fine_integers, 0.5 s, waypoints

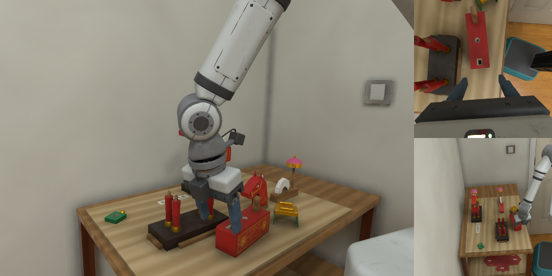R 365 297 925, 14 -28 -95, -89 -45 0, 71. Camera -80 515 1177, 91 -38 -17, -38 -92 2
36521,29690,92476,25099,-15508,4026,7136

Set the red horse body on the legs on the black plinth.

39832,24415,94039,25181,-15401,4039,7136
